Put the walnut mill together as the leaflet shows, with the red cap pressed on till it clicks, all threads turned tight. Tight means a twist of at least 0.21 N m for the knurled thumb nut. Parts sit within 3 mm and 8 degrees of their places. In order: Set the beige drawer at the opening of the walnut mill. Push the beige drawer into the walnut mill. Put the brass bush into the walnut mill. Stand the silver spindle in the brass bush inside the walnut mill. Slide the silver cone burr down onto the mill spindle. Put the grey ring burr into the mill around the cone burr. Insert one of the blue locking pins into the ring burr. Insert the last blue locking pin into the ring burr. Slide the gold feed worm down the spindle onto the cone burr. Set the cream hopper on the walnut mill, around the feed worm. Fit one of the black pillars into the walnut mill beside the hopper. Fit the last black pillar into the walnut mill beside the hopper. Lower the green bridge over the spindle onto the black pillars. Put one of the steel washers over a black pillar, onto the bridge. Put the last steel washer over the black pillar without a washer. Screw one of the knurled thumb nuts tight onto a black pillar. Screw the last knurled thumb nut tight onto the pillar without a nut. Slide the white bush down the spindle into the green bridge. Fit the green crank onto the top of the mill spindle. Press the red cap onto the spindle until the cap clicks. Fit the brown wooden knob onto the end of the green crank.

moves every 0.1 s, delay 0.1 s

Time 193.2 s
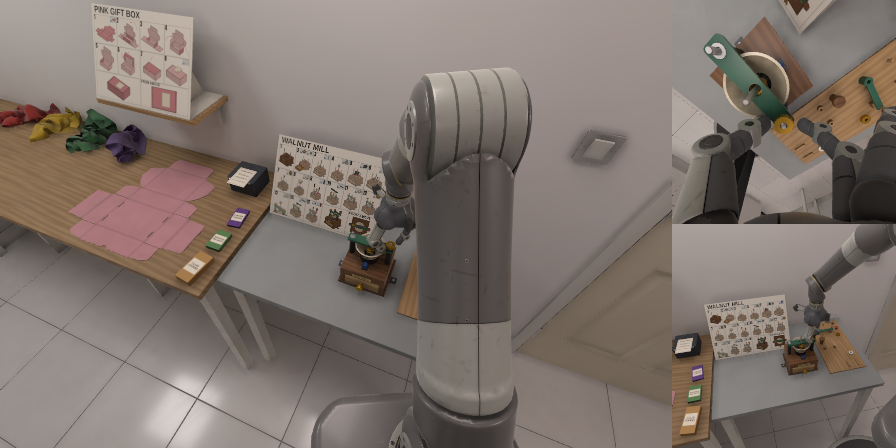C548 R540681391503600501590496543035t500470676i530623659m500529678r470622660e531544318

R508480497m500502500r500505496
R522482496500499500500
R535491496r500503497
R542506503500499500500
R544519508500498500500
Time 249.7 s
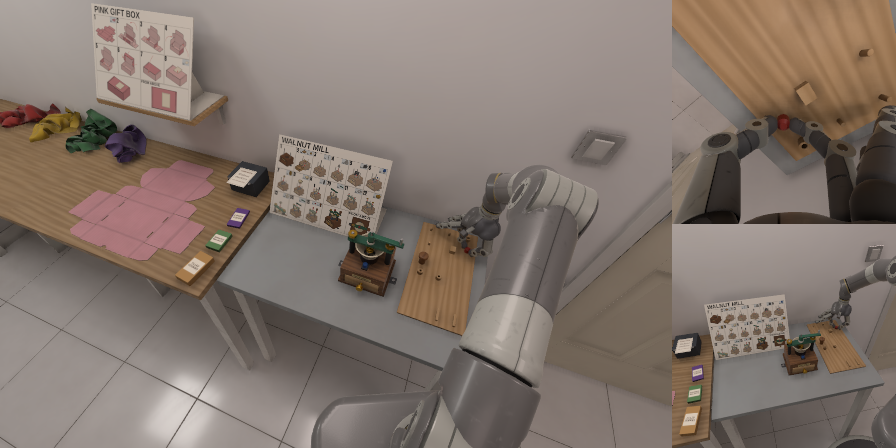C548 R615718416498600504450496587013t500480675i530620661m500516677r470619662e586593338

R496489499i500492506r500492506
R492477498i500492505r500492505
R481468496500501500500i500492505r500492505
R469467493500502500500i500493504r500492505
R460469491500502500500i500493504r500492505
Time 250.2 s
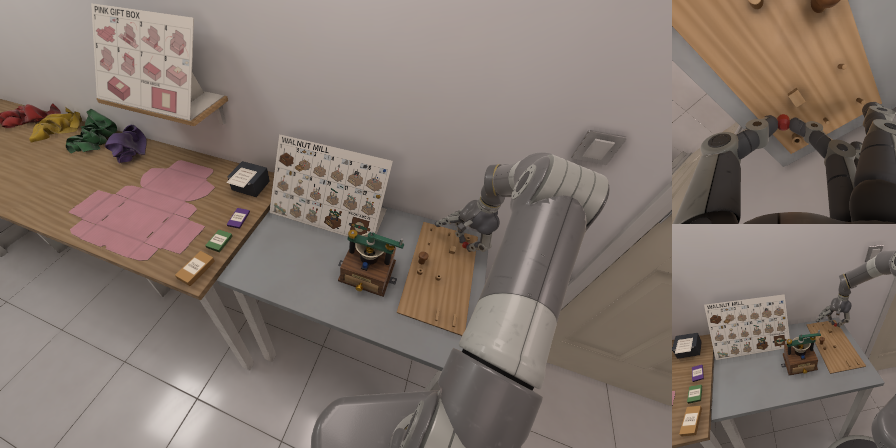C548 R609708414498600504451495587013t500480675i530607670m500517677r470607670e583584336

R456472489499502500500i500493504r500492505
R454473489499502500500i500494503r500493503
R454474490
R454474490499502501500i500497501r500497501
R455473490499502501500i500497501r500498501
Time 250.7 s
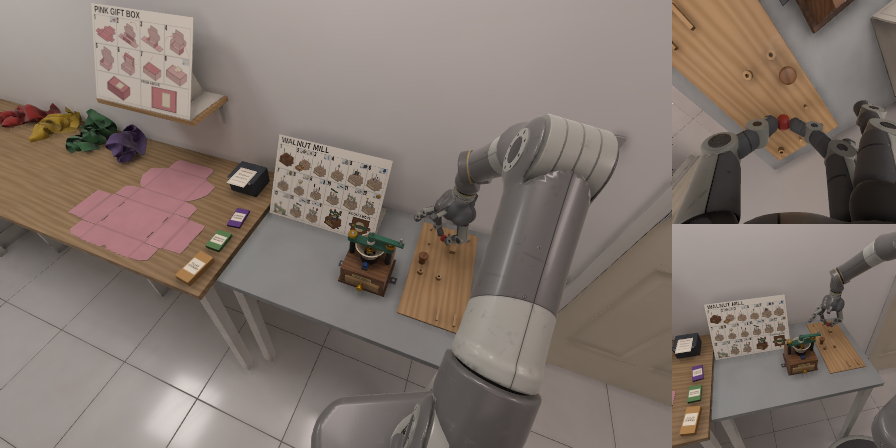C548 R584693409498600505454495589013t500480675i530598675m500517677r470596675e570564330

R454473490500502500500i500497501
R454474490500502500500
R454474490
R454474490499502501500
R454473489
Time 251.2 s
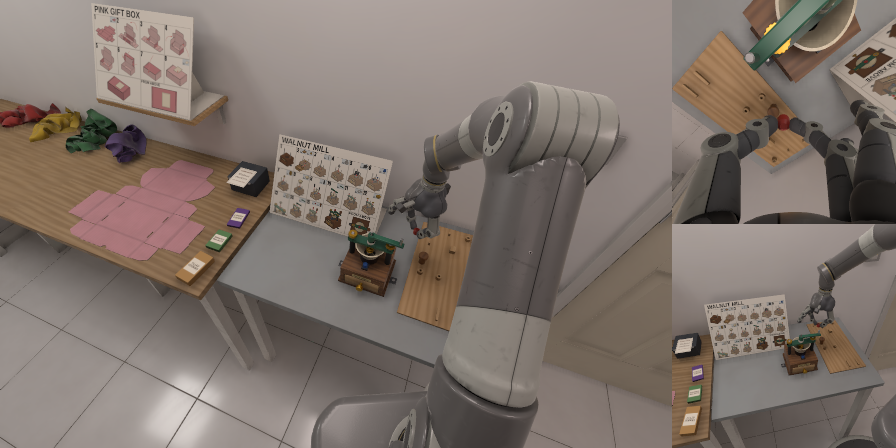C548 R559678403499600505458495590013t500480675i530595676m500517677r470595676e556550322

R454473489499502500500
R455474490499502500500
R456476491
R461482491500501500500
R469489493500502500500
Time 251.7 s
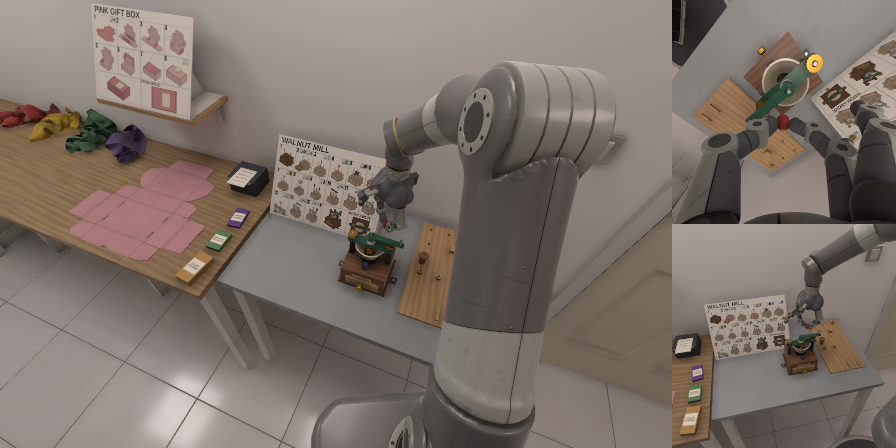C548 R534664398499600505461495592013t500480675i530595676m500517677r470595676e544541313

R481500496
R491509498
R497512499
R500510500
R501506500500500501500
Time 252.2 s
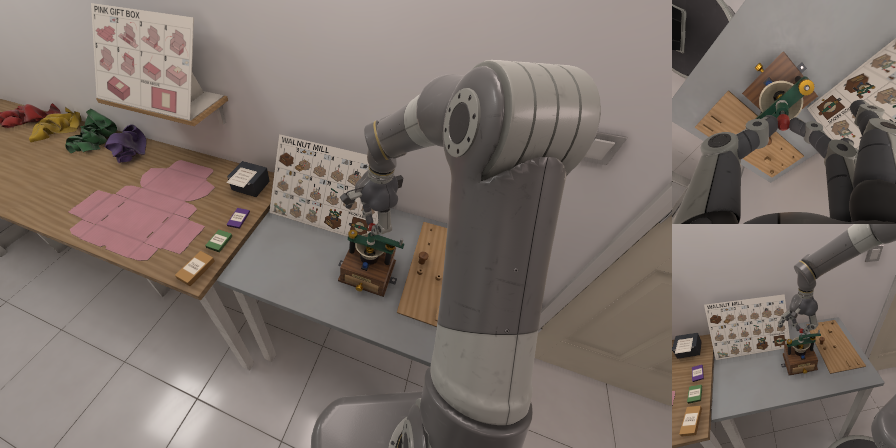C548 R526666396499600504462495592013t500480675i530595676m500517677r470595676e540540313

hold
hold
hold
R500502500t500515494m500477490
R500504500499500499500t500521491m500470485r500501500
R500506500m500468484
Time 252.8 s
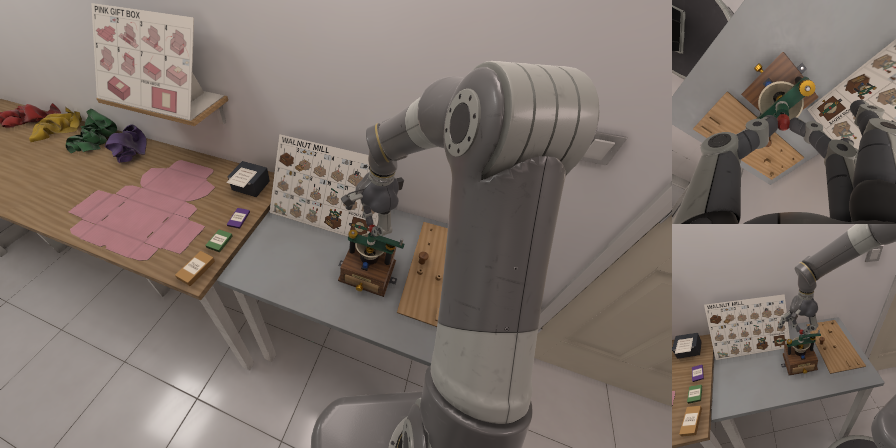C548 R527667396498600504462495592013t500480675i530595676m500516677r470595676e540541314

R500506501t500521490r500499500
R501506500r500499500
R500507499
R500509499
R500509500
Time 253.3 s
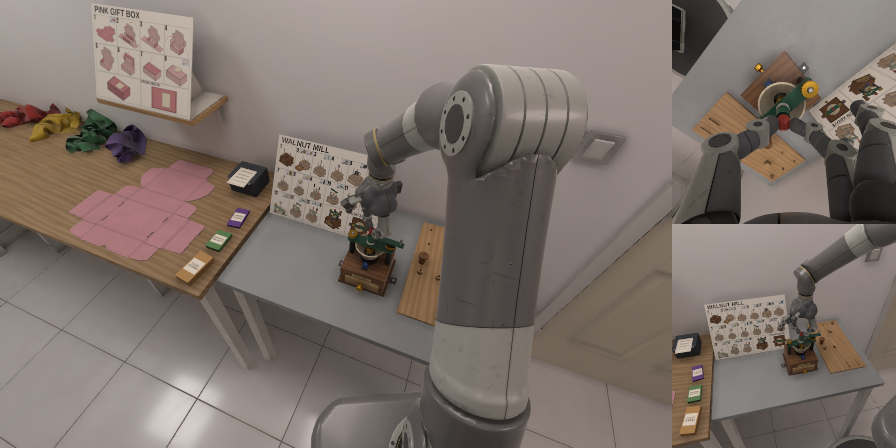C548 R526671396499600503462496592012t500481675i530595676m500517677r470595676e540543316

R500510500
R500513500e504506506
R500512500
R500509500
R500500500
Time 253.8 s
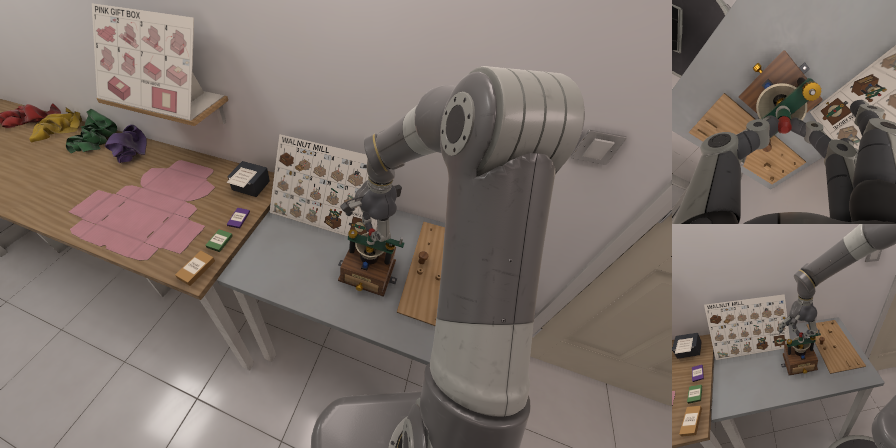C548 R527674397499600504462496592011t500482674i530595676m500517677r470595676e541544318

R500494500
R500494500
hold
hold
hold
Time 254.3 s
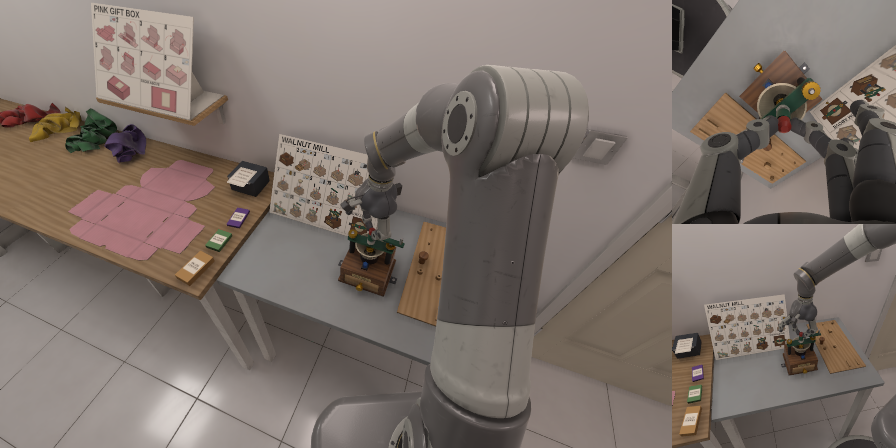C548 R527672396499600504462496592011t500482674i530595676m500517677r470595676e541543317

hold
hold
Rt500512495m500479491
R500500500t500502499m500496499
R500499500t500499500m500501500
Rt500498500m500502500
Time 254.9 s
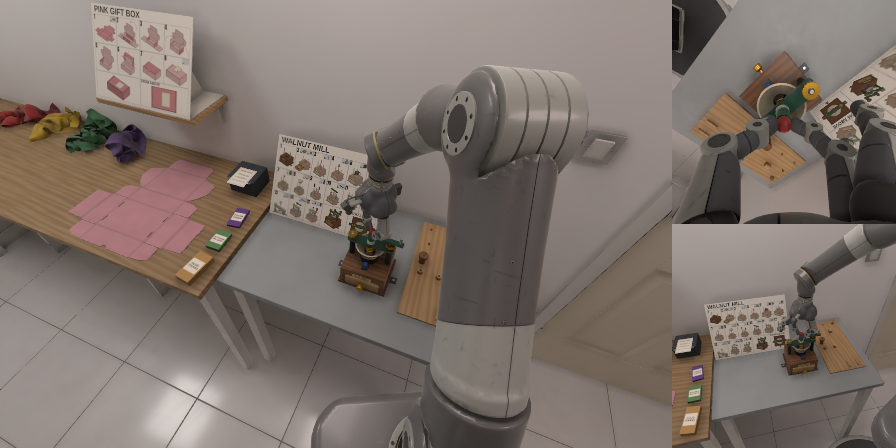C548 R527672396499600504462496592013t500480675i530595676m500517678r470595676e541543316

R500498500t500497500m500503500
R500497499t500494500i500505497m500507499r500505497
R500493499t500484501i500516491m500514500r500516491
R502489500t500487501i500520488r500517491
R511486504500501500500t500491501i500517489r500521487
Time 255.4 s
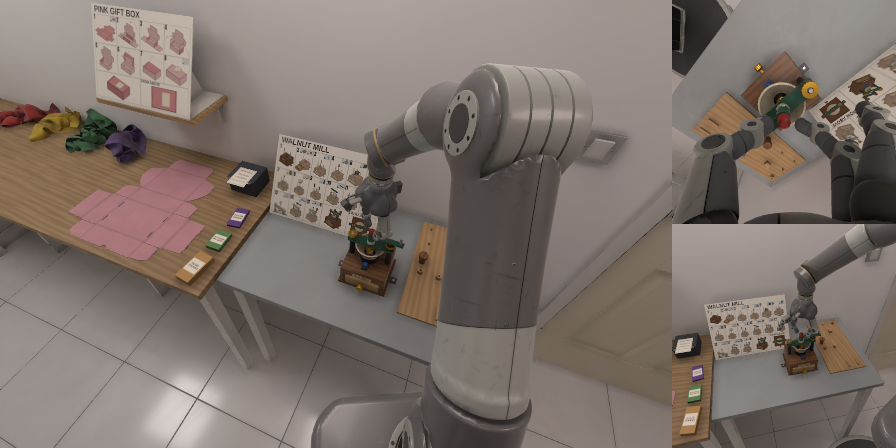C548 R527670396499600504462496592034t500471675i530604671m500528678r470604671e541542315

R522485509i500512492r500515489
R534491513500502500500i500508494r500511491
R540501514500503500500i500507495
R541514513499503500500i500505496
R540524512499503500500r500502499
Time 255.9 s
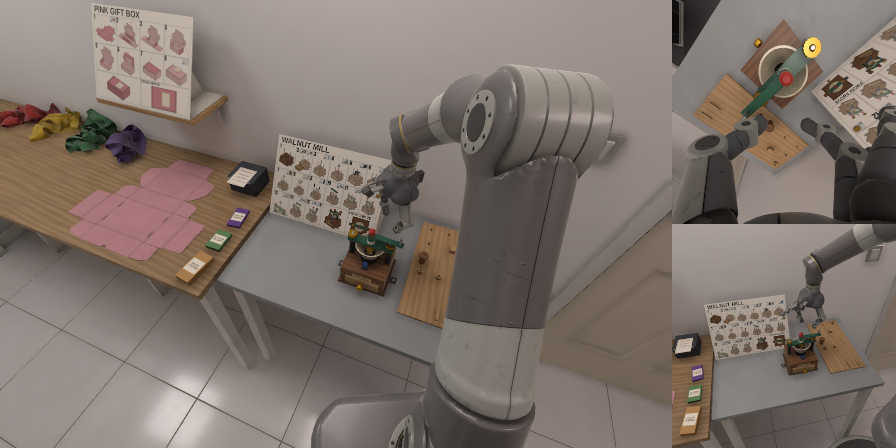C548 R542666402499600504465496594045t500465676i530623659m500533678r470623658e546543316

R540529511500503500500
R539530510501502500500
R536532508501502500500
R532535505500503500500
R526540500500503499500
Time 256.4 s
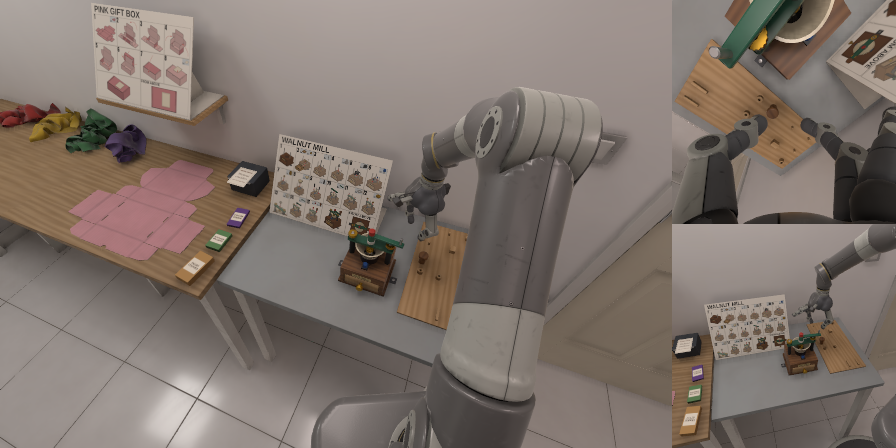C548 R563683407499600503470497595045t500465676i530624657m500533678r470625657e556553326

R521542496501503499500
R515539494
R511534494501501500500
R506526496
R503517498500501500500
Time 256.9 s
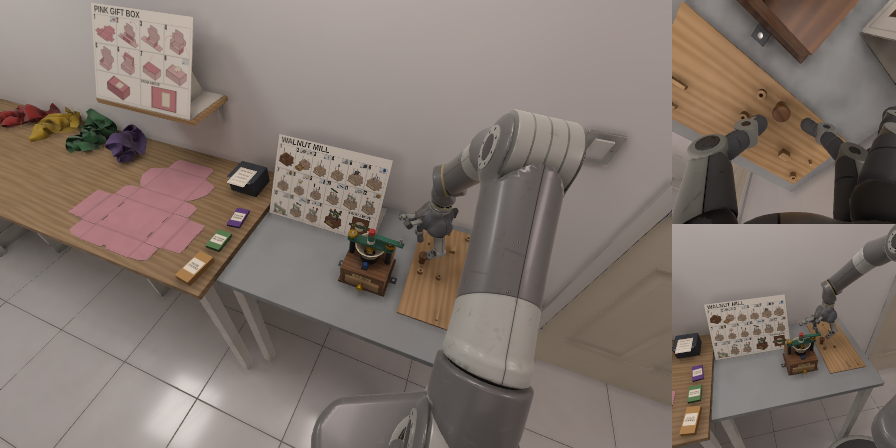C548 R573704405499600503474497596045t500465676i530624657m500533678r470625657e562564333

R500508500
hold
hold
hold
R500506500
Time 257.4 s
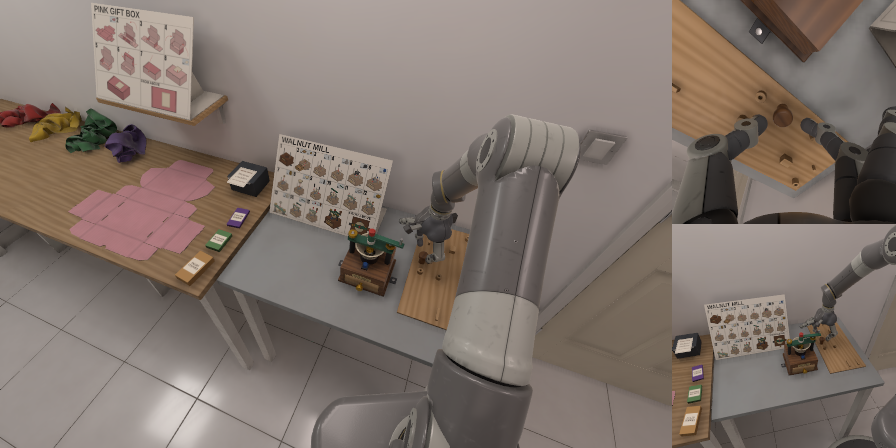C548 R573707405499600503474497597045t500465676i530624657m500533678r470625657e563567335

R500512500501500500500
R500514500
R500510500
R499506500
hold
